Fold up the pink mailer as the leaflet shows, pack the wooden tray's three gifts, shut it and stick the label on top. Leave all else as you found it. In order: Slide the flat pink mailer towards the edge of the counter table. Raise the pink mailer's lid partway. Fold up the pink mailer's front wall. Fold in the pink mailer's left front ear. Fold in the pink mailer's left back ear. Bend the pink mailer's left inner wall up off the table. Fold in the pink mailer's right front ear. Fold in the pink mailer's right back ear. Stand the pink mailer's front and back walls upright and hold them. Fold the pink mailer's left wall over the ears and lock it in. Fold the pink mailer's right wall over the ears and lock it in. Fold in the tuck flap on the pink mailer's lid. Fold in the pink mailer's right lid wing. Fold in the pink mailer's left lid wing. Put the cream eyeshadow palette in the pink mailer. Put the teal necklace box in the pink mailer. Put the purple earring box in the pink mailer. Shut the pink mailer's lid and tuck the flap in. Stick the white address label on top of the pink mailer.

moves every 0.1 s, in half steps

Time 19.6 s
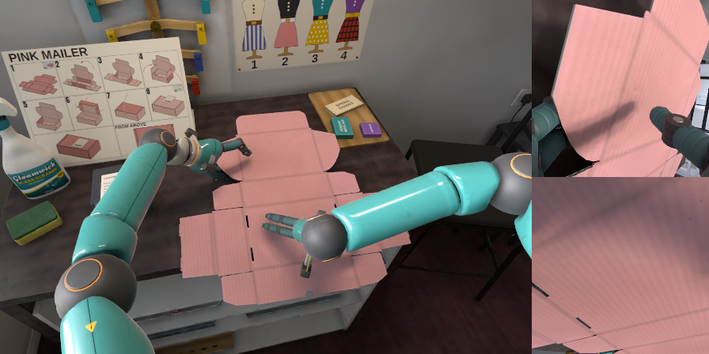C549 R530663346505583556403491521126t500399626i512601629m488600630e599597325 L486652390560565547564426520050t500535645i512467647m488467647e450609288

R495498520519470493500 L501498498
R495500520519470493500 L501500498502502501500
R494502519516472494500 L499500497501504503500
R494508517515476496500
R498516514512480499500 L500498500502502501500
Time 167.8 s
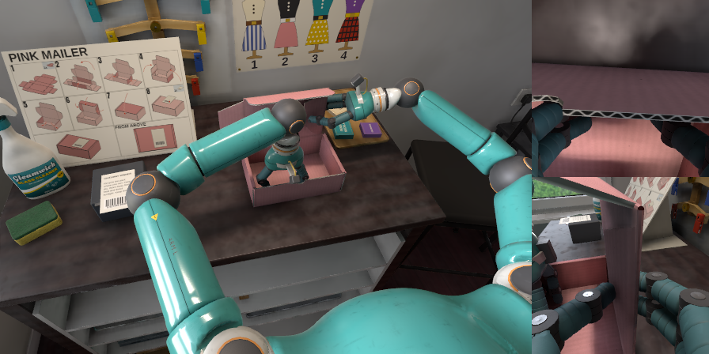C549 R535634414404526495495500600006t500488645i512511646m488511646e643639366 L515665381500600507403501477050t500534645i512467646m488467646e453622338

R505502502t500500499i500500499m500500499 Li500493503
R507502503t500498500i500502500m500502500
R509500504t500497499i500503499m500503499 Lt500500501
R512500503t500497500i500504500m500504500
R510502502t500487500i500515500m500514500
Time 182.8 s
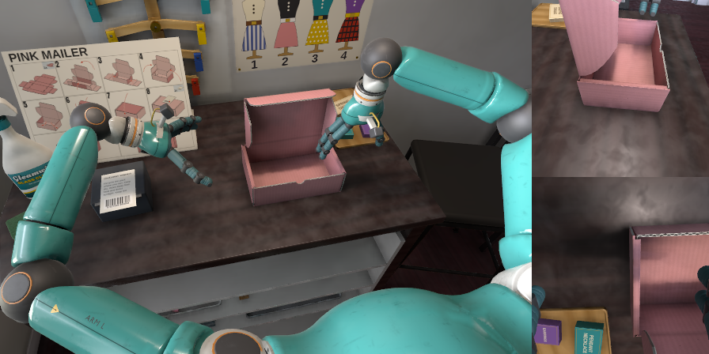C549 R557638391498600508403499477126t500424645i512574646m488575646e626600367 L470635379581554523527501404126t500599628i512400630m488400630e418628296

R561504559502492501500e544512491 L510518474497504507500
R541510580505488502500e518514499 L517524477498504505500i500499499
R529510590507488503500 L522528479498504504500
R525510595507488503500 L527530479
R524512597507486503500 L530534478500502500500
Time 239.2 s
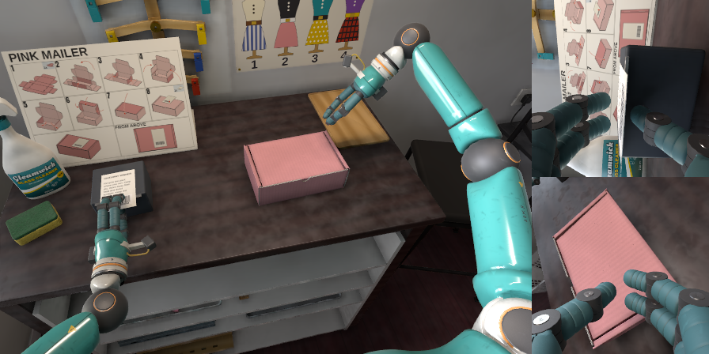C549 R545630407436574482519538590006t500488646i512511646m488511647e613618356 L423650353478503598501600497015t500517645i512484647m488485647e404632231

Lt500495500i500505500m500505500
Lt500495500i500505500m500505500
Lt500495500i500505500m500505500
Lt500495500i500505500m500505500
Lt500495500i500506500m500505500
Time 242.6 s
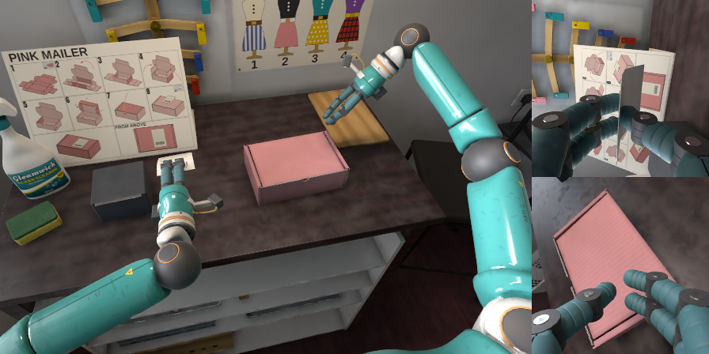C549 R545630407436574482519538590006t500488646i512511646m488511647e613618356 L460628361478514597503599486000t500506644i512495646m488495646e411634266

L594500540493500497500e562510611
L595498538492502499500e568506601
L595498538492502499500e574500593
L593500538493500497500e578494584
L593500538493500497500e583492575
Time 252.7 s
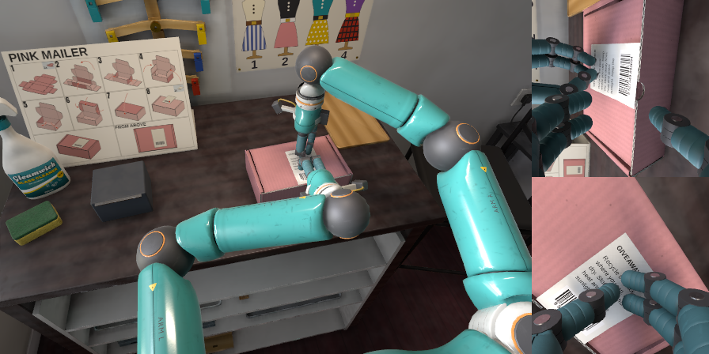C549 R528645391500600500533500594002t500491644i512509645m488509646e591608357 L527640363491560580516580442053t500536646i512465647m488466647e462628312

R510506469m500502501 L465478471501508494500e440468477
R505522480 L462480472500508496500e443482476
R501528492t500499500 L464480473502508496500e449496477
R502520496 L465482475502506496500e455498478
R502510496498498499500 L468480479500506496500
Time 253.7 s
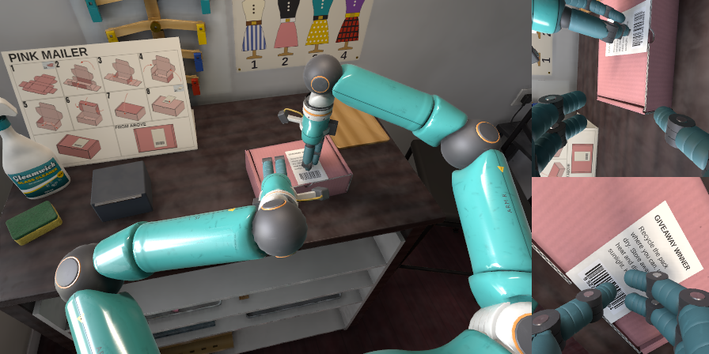C549 R531644381500600500532500595006t500488645i512512647m488511647e599606356 L509629352503558581516580442059t500539646i512463647m488463647e438622299

R505518478e518504499 L472484494
R503526488e513510501 L471484496
R501526494e508510501 L471484496
R501512498 L470484493
R501502498 L470486493
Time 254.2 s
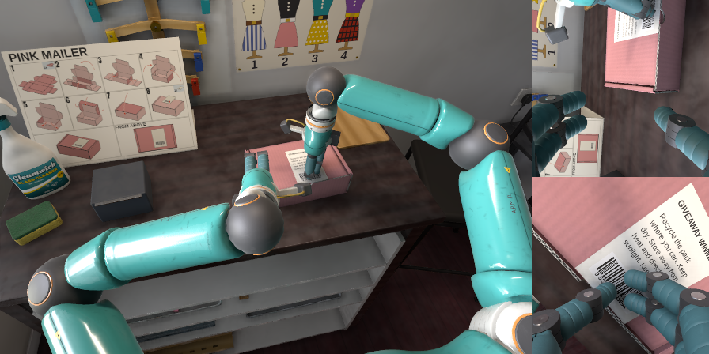C549 R532648378500600501533499595006t500488645i512511646m488511646e602607356 L501624350503558581516580442059t500539646i512463647m488463647e432621294

R500482500 L471484496
R499464502 L474484495
R500470500 L485490495
hold
hold
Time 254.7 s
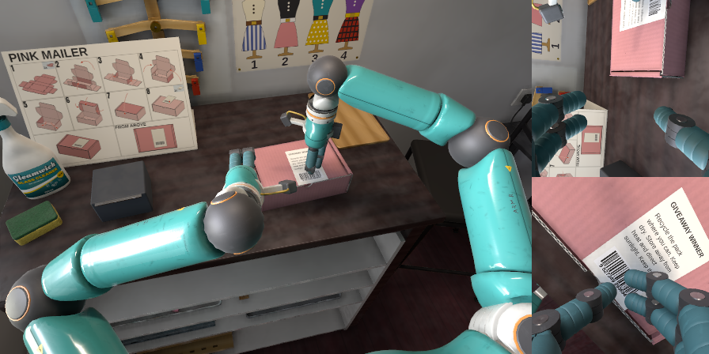C549 R532643378500600500532500595006t500488645i512512647m488511647e600604356 L496621348503558581516580442059t500539646i512463647m488463647e428620291

hold
L500500500
hold
L500498500
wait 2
L499500497
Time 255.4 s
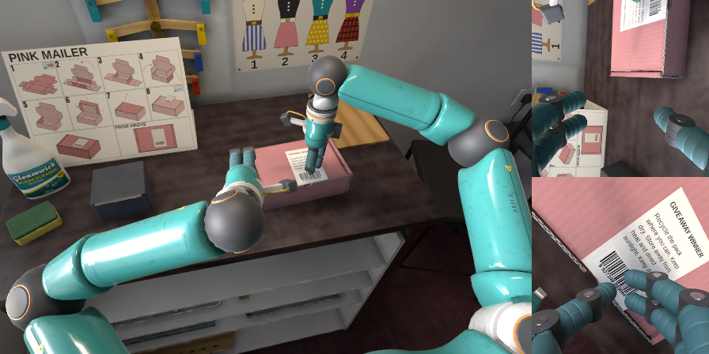C549 R532643378500600500532500595006t500488645i512512647m488511647e600604356 L496621349503558581516580442059t500539646i512463647m488463647e428620291

hold
L500500500
R514486508498500504500t500491500i500508500m500509500
R537462521496500514500t500483500i500517500m500517500
R562450528495502520500t500479500i500521500m500521500
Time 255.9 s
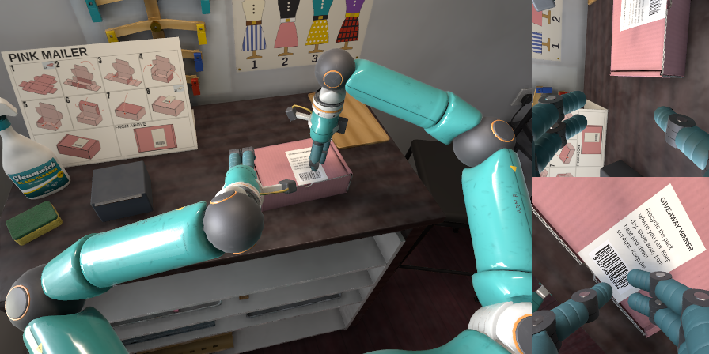C549 R535639380496600499532503595019t500481645i512517647m488517647e604604355 L496621348503558581516580442059t500539646i512463647m488463647e428620291

R577454528494500524500
R586458528491500525500
R593460527491500525500e583500472
R594462525493500525500e578500469
R593462527493500525500e563502472
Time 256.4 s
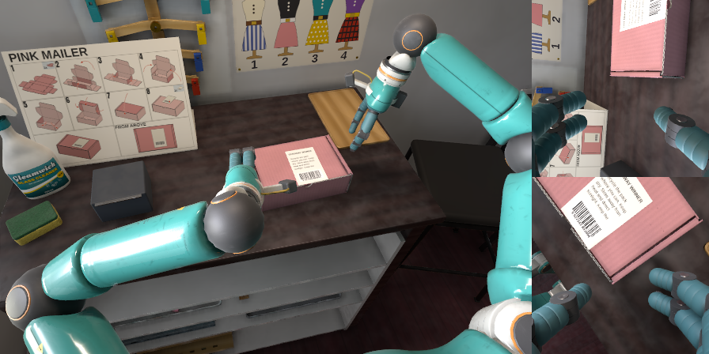C549 R558627387472596492530516594050t500466645i512533647m488533647e626604349 L496621348503558581516580442059t500539646i512463647m488463647e428620291

R572470521494500519500
R533486509
R505498502
hold
hold
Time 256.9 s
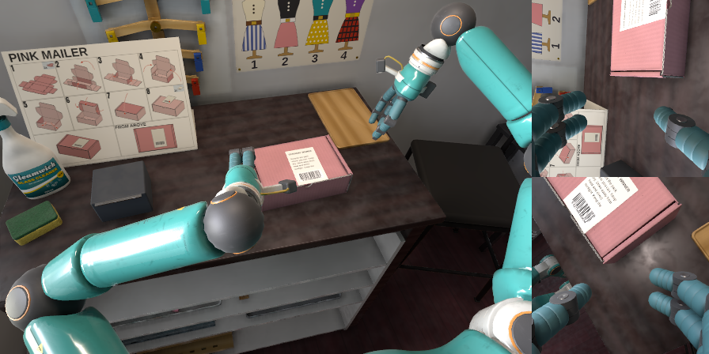C549 R568623390464593490529522593050t500466645i512533647m488533647e632604346 L496621348503558581516580442059t500539646i512463647m488463647e428620291

hold
hold
hold
hold
hold
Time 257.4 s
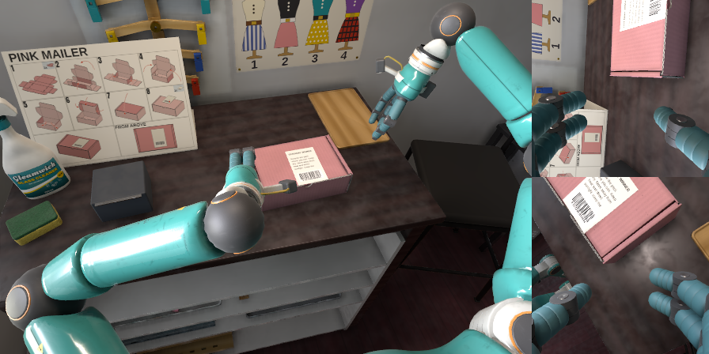C549 R568623390464593490529521593050t500466645i512533647m488533647e631604346 L496621348503558581516580442059t500539646i512463647m488463647e428620291

hold
hold
hold
hold
hold
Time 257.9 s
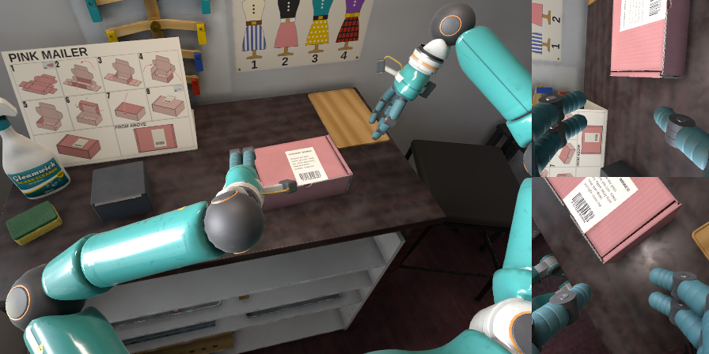C549 R568623390464593490529521593050t500466645i512533647m488533647e631604346 L496621348503558581516580442059t500539646i512463647m488463647e428620291

done
